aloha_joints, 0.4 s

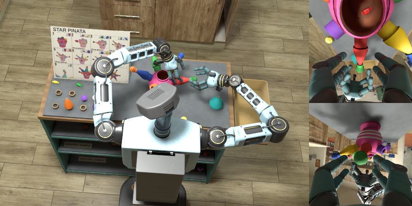R joints 109 83 -114 120 -32 36 17, 468 -164 1056, 34 86 -38, -94 33 -10, 57, tips 19 -36 131, 19 37 131, -19 36 131, -19 -37 131. L joints 117 14 -109 81 -45 61 50, 479 -80 1061, -5 -47 -88, 100 -10 0, 63, tips 18 39 131, 19 -39 131, -19 -39 131, -19 39 131. Torso joints 675. Base. Camera -635 45 2566, 53 -1 -85, 5 -100 4
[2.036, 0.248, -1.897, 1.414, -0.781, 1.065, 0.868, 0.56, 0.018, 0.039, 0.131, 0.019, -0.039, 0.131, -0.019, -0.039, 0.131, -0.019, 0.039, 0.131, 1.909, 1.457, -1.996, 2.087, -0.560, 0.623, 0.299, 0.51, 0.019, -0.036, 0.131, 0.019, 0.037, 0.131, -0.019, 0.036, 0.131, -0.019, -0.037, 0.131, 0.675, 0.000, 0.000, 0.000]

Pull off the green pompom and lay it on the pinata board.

[1.995, 0.204, -1.916, 1.408, -0.806, 1.008, 0.882, 0.45, 0.018, 0.035, 0.131, 0.019, -0.033, 0.131, -0.019, -0.033, 0.131, -0.019, 0.033, 0.131, 1.908, 1.456, -1.997, 2.087, -0.560, 0.621, 0.299, 0.24, 0.019, -0.022, 0.131, 0.019, 0.022, 0.131, -0.019, 0.022, 0.131, -0.019, -0.023, 0.131, 0.675, 0.000, 0.000, 0.000]
